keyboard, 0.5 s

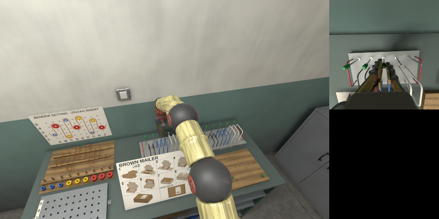R -22 908 749, 0 100 0, 97 0 25, 11. Base. Camera 1897, 0 67 74, 100 0 0

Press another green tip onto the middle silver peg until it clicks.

> r3 z12
